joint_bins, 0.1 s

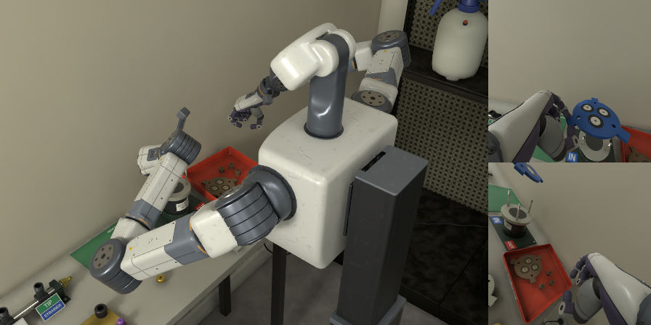R joints 99 73 -116 110 75 -37 18, 529 -321 183, 0 0 -100, 90 43 0, 15, tips 17 26 106, 17 68 108, 6 44 74, -10 40 66, -21 39 59. L joints 50 28 -59 122 17 -95 108, 539 36 245, 28 -47 -84, -86 -52 0, 6, tips 18 -31 107, 18 -61 109, 7 -45 63, -11 -43 56, -22 -42 51. Torso joints 765. Base. Camera -473 859 1227, 52 -60 -61, -76 -65 -1

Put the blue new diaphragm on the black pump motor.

128 128 128 128 128 128 128 39 128 128 128 128 128 128 128 128 128 128 128 128 128 128 128 124 128 124 125 122 133 131 0 128 128 128 128 128 128 128 128 128 128 128 128 128 128 128 128 128 128 128
